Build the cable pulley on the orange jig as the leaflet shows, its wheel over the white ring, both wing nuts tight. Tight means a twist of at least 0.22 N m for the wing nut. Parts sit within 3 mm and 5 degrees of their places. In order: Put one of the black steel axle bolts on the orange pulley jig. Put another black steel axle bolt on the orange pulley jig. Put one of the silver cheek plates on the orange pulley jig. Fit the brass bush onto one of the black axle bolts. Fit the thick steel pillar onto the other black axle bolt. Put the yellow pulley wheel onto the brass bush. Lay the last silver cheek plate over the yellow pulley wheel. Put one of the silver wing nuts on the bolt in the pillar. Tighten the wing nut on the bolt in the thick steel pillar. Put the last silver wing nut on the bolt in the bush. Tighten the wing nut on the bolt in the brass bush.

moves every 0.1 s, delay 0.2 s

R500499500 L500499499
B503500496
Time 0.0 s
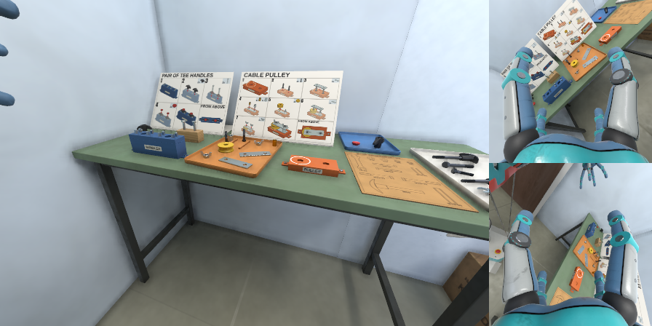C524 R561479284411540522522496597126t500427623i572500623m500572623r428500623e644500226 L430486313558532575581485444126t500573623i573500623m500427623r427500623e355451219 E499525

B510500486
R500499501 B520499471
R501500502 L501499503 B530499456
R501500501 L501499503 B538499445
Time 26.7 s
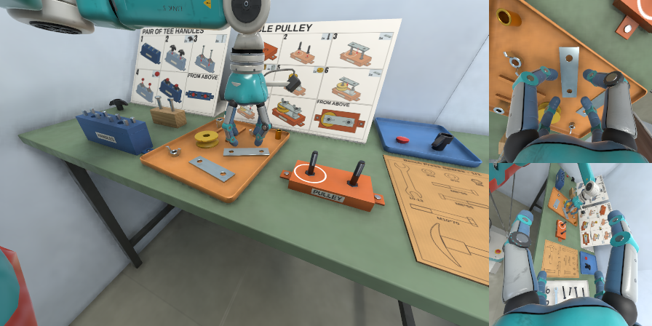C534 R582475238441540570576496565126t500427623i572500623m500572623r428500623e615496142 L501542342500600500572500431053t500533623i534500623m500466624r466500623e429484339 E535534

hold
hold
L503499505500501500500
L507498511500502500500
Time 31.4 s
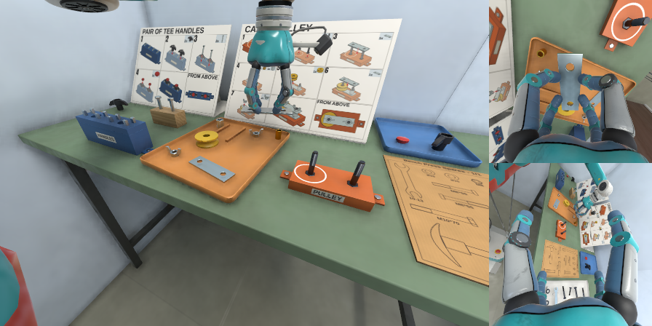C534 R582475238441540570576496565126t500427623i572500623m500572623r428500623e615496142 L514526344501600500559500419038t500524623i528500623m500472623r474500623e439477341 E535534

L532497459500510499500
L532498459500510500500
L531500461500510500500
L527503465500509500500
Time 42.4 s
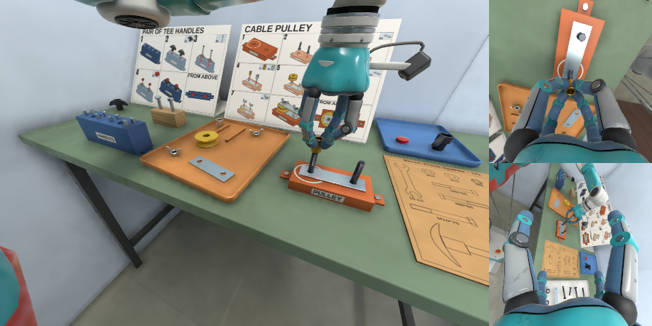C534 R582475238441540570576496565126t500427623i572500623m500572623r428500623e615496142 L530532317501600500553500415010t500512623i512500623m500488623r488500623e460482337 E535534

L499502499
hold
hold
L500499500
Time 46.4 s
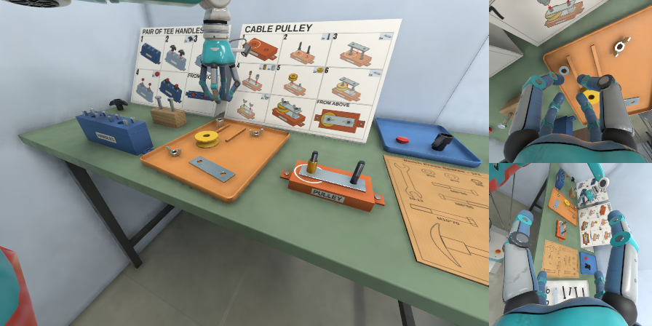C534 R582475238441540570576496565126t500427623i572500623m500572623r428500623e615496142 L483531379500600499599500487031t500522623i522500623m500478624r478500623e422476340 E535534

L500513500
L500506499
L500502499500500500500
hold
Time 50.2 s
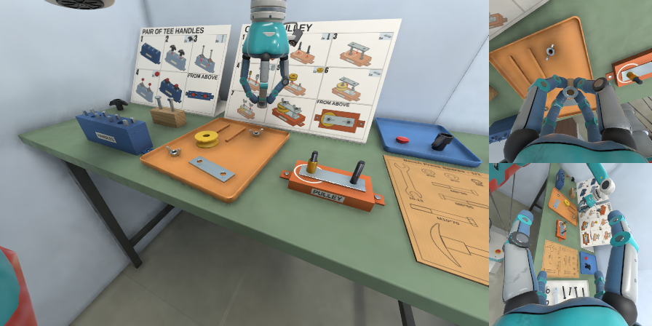C534 R582475238441540570576496565126t500427623i572500623m500572623r428500623e615496142 L511523348500600500600500491016t500515623i515500623m500485623r485500623e438476341 E535534

L535498460
L536497461
L535498461e539505489
L535498461501500499500e540505486
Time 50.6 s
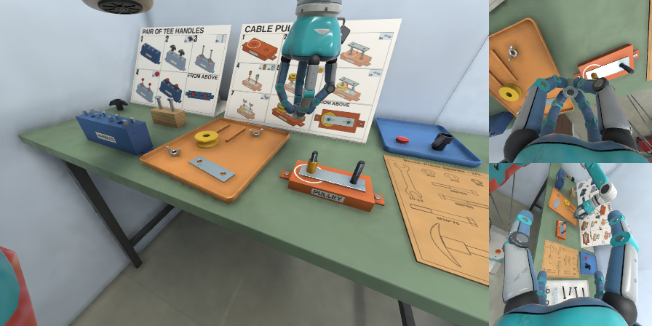C534 R582475238441540570576496565126t500427623i572500623m500572623r428500623e615496142 L527523331500600500600500491016t500515623i515500623m500485623r485500623e453478339 E535534

L533500463
L529504467
L519509477
L509511489
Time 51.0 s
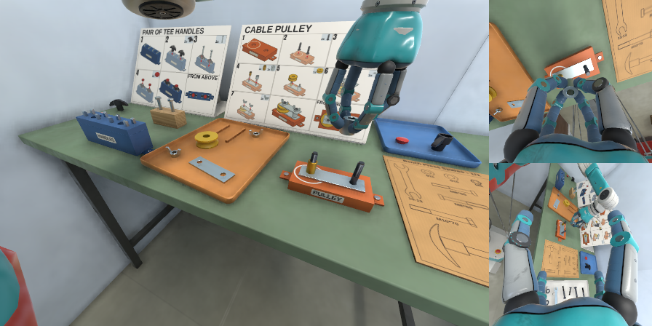C534 R582475238441540570576496565126t500427623i572500623m500572623r428500623e615497142 L541524314500600501600500491016t500515623i515500623m500485623r485500623e470479334 E535534

L503510496
L502506497
L501503498
hold
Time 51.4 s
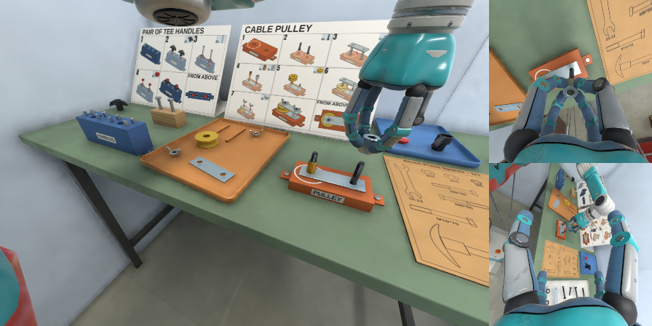C534 R582475238441540570576496565126t500427623i572500623m500572623r428500623e615497142 L546529310500600501600500491016t500515623i515500623m500485623r485500623e476482330 E535534

hold
hold
hold
hold
hold
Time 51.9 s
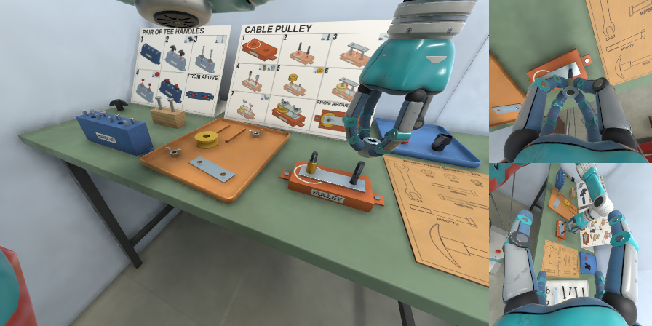C534 R582475238441540570576496565126t500427623i572500623m500572623r428500623e614497142 L546529310500600501600500491016t500515623i515500623m500485623r485500623e477482330 E535534

L499502499
L499506499500500499500
L499507499
L499505500
L500504499
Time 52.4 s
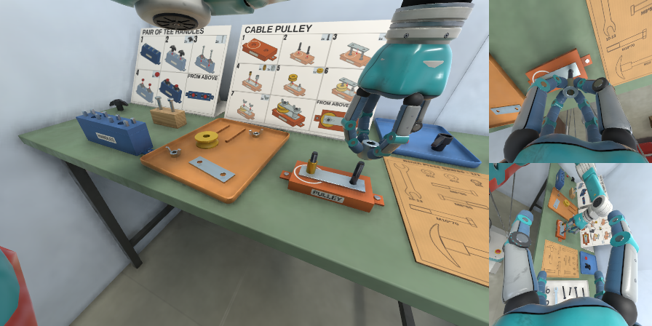C534 R582475238441540570576496565126t500427623i572500623m500572623r428500623e614497142 L546530309500600501600500491016t500515623i515500623m500485623r485500623e476483330 E535534

L500503499
L500503499
L499502500
L499501500
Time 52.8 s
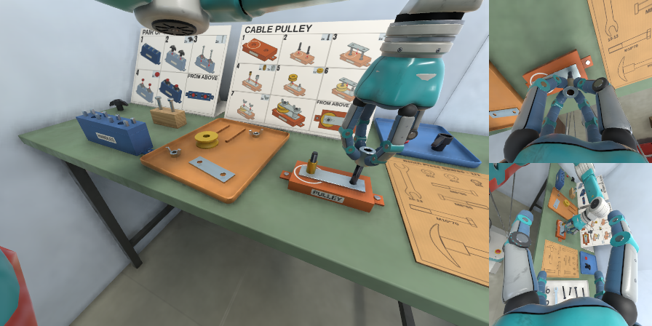C534 R582475238441540570576496565126t500427623i572500623m500572623r428500623e614497142 L546534309501600501600499491016t500515623i515500623m500485623r485500623e476485330 E535534

hold
hold
hold
hold
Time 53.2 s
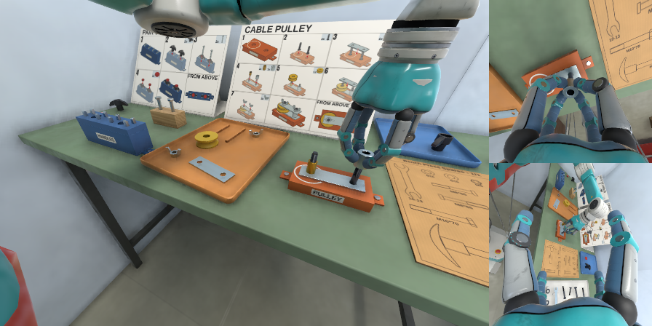C534 R582475238441540570576496565126t500427623i572500623m500572623r428500623e614497142 L546535309501600501600499491016t500515623i515500623m500485623r485500623e476485330 E535534

L500504499
L500510499
L499514500
L499514500
L500511499
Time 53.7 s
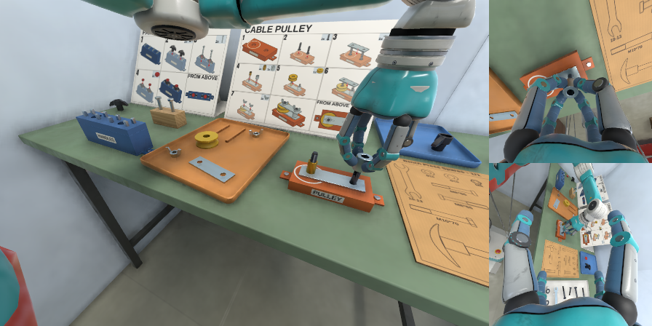C534 R582475238441540570576496565126t500427623i572500623m500572623r428500623e614497142 L546537309501600501600499492016t500515623i515500623m500485623r485500623e476486330 E535534

L500508499
hold
hold
hold
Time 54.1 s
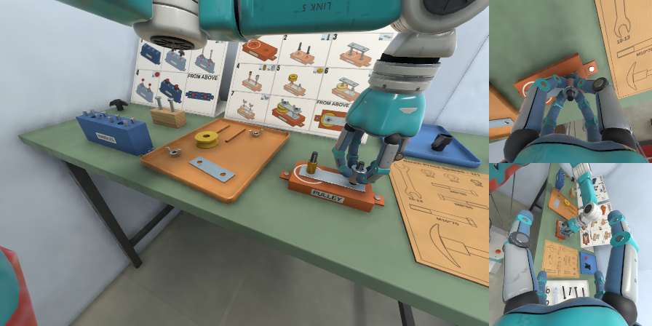C534 R582475238441540570576496565126t500427623i572500623m500572623r428500623e614497142 L546542310501600501600499492016t500515623i515500623m500485623r485500623e475489329 E535534

L500499500t500495498i493500497m501507497r507500497
L500500500t500501500i499500500m500501500r501500500
Lt500501500i501500500m500499500r499500500
L499496499t500503500i503500500m500497500r497500500
L499487499t500503499i504500499m500496499r496500499
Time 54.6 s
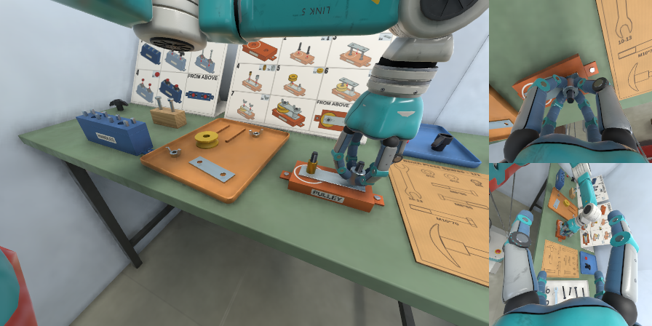C534 R582475238441540570576496565126t500427623i572500623m500572623r428500623e615497142 L546543310501600501600499492018t500516623i516500623m500485624r485500623e475489329 E535534

L500478500501499500500t500505499i505500499m500494499r494500499
L498470501501498500500t500503500i504500500m500495500
L494467503500496500500t500504500i504500500m500495500r496500500
L481474512500494500500t500511500i511500500m500489500r489500500
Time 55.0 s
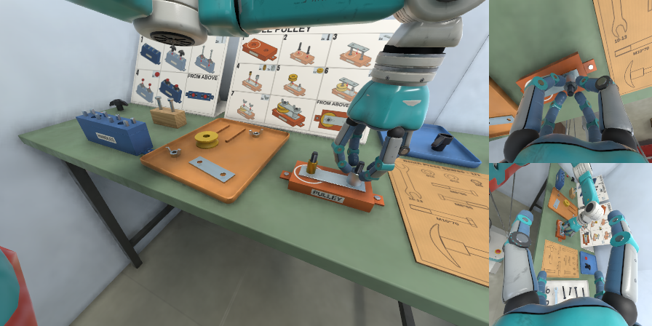C534 R582475238441540570576496565126t500427623i572500623m500572623r428500623e615497142 L546539310501600501600499492026t500520623i520500623m500481623r481500623e476487329 E535534

L468482520500493500500t500517500i518500500m500482500r482500500
L458491525499492501500t500514500
L456496527499492501500r490500500
L455499527500491500500
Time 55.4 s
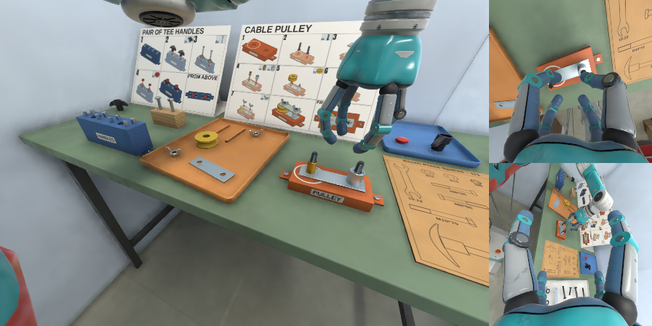C534 R582475238441540570576496565126t500427623i572500623m500572623r428500623e614497142 L538528315501600502600499500048t500532623i530500623m500470623r470500623e468482334 E535534

L455499527500491500500e451502509
L455498528500491501500
L455498528500492501500
L455498528500492500500
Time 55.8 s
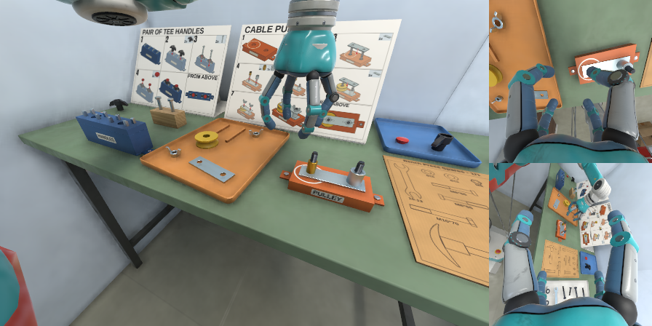C534 R582475238441540570576497565126t500427623i572500623m500572623r428500623e615497142 L519527327501600501599499513065t500539623i540500623m500460623r460500623e448481340 E535534

L455499527499492500500
L454499527499491501500
L455499528500491501500
L456501527500492500500
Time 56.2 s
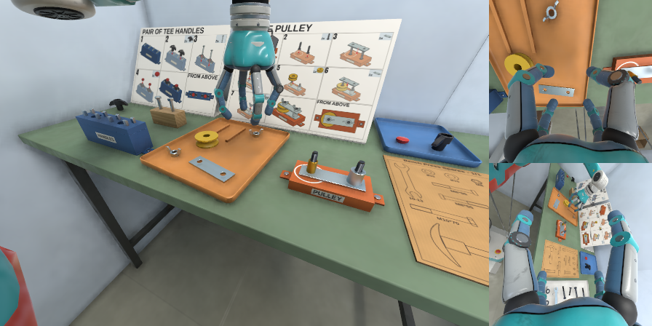C534 R582475238441540570576496565126t500427623i572500623m500572623r428500623e615497142 L500527339501600501597499525066t500539623i540500623m500460623r460500623e427479340 E535534

L459505525500492500500
L470517518500492500500
L483527510500494501500
L493528504500497501500
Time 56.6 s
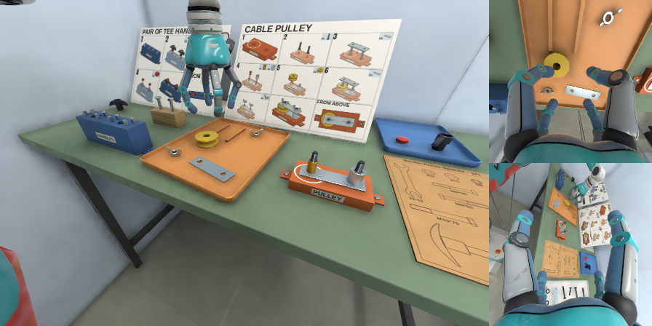C534 R582475238441540570576496565126t500427623i572500623m500572623r428500623e615497142 L481528351500600500593500537066t500539623i540500623m500460623r460500623e410475336 E535534

L498522501
L500513500
L500506499
hold
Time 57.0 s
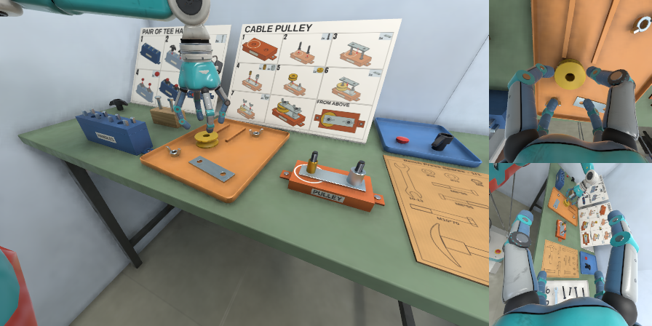C534 R582475238441540570576496565126t500427623i572500623m500572623r428500623e615497142 L476539354500600500590500543066t500539623i540500623m500460623r460500623e407479334 E535534

hold
hold
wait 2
L499505501
L499511503
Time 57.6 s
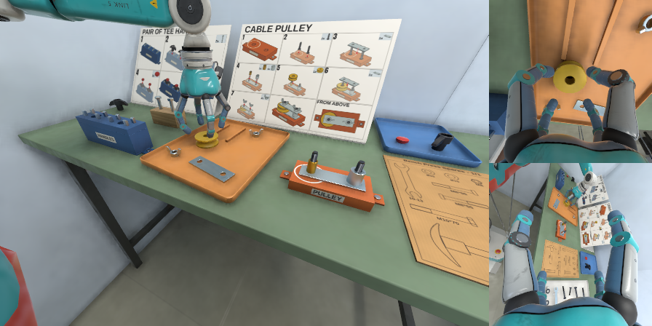C534 R582475238441540570576496565126t500427623i572500623m500572623r428500623e615496142 L476541354500600500591500543066t500539623i540500623m500460623r460500623e407480334 E535534

L499513502
L499512500t500496500i496500500m500504500r504500500
L499510499t500495500i495500500m500505500r505500500
L500507499t500495500i495500500m500505500
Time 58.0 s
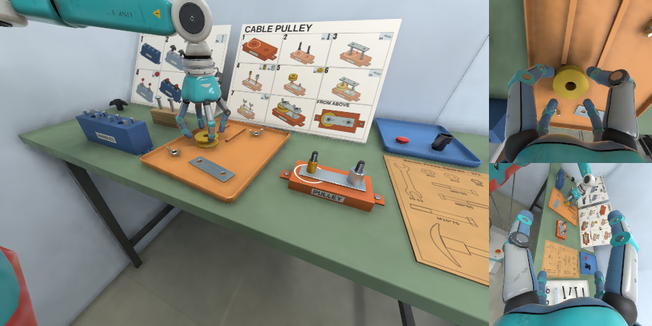C534 R582475238441540570576496565126t500427623i572500623m500572623r428500623e615496142 L476545355500600500590500543066t500539623i540500623m500460623r460500623e408482334 E535534

L500503500t500495500i495500500m500505500r505500500
Lt500495500i495500500m500505500r504500500
Lt500495500i495500500m500505500r504500500
Lt500501500i495500500m500501500r504500500
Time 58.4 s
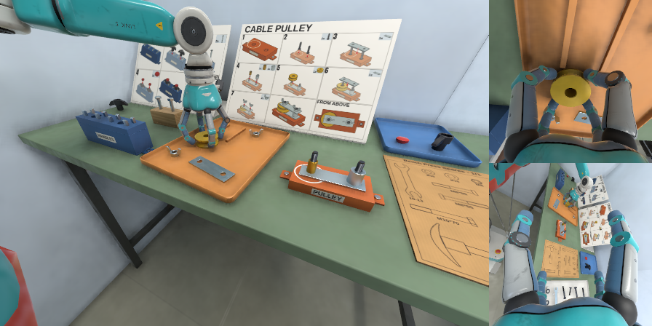C534 R582475238441540570576496565126t500427623i572500623m500572623r428500623e615497142 L476549355500600500590500543055t500534623i535500623m500465623r465500623e408484334 E535534

Lt500501500i495500500r504500500
Lt500497499i497500499m500504499r502500499
L500497500t500492498i492500497m500510497r508500498
L500488500t500489497i487500496m500515496r513500496
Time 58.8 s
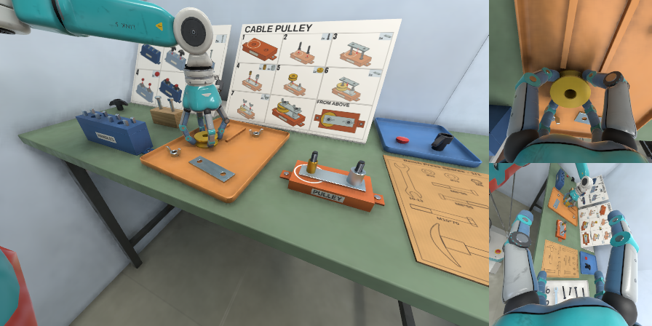C534 R582475238441540570576496565126t500427623i572500623m500572623r428500623e615497142 L476549355500600500590500543052t500532623i531500624m500467623r468500623e408484334 E535534

L500479500i487500496m500515496r514500496
L500473499i487500496
L499472499
L500471499
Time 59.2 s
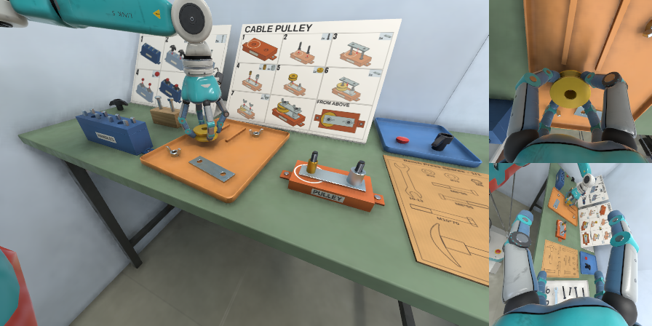C534 R582475238441540570576496565126t500427623i572500623m500572623r428500623e615497142 L476543355500600500591500543047t500529623i529500623m500469623r469500623e407482334 E535534

L502470498
L509471494
L519474487500500499500
L532483478
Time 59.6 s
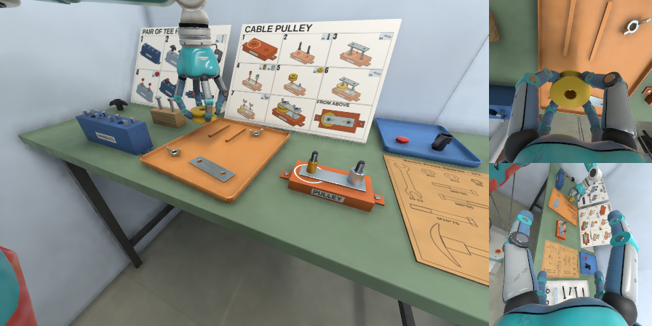C534 R582475238441540570576496565126t500427623i572500623m500572623r428500623e615497142 L477531354500600500590500543047t500529623i529500623m500469623r469500623e407476335 E535534

L540493472
L544498469
L545499469
L545499469
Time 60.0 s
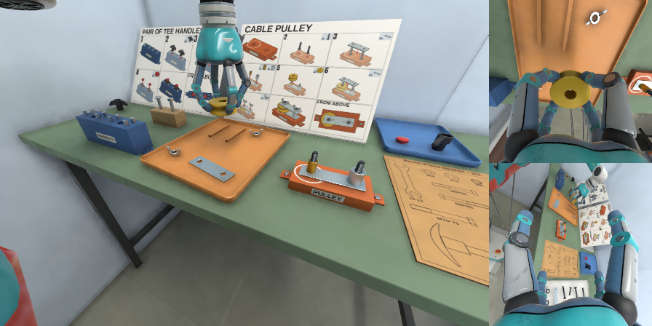C534 R582475238441540570576496565126t500427623i572500623m500572623r428500623e615496142 L491526344500600500591500542047t500529623i529500623m500469623r469500623e417477338 E535534

L544499469
L544498469501500499500
L544499470
L542501471
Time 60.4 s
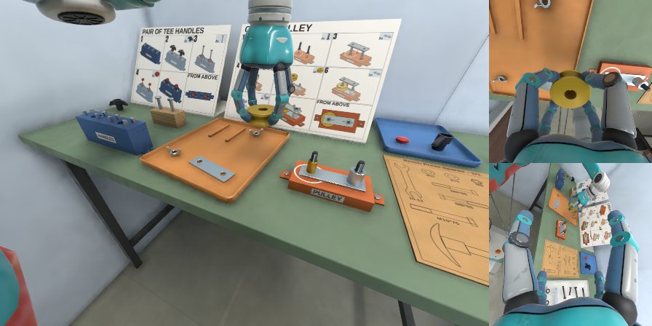C534 R582475238441540570576496565126t500427623i572500623m500572623r428500623e615496142 L511526331500600500591500542047t500529623i529500623m500469623r469500623e437481341 E535534

L538504473
L525508481
L512512491
L504511496
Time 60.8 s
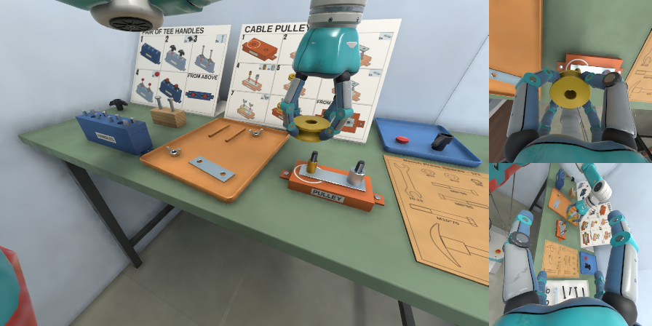C534 R582475238441540570576496565126t500427623i572500623m500572623r428500623e615496142 L528527319501600501591499542047t500529623i529500623m500469623r469500623e457483338 E535534

L502507498i488499496r512499496
hold
L500500499
hold
